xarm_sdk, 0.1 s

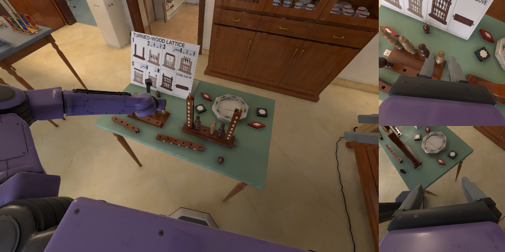R 495 -452 286, 45 54 -71, 76 -65 0, 94. L 608 262 123, 70 3 -71, 4 -100 0, 36. Base. Camera 120 15 696, 55 11 -83, 20 -98 0
right.set_servo_cartesian([495.1, -452.0, 286.3, -179.9, -44.7, 49.7])
right.set_gripper_position(850)
left.set_servo_cartesian([608.4, 262.0, 123.3, -179.8, -44.8, 1.9])
left.set_gripper_position(324)
base.move(0.0, 0.0, 0.0)

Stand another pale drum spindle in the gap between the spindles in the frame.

right.set_servo_cartesian([495.3, -452.2, 286.1, -179.9, -44.7, 49.7])
left.set_servo_cartesian([628.3, 265.0, 99.1, -179.7, -44.9, 1.9])
base.move(0.1, 0.0, 0.0)
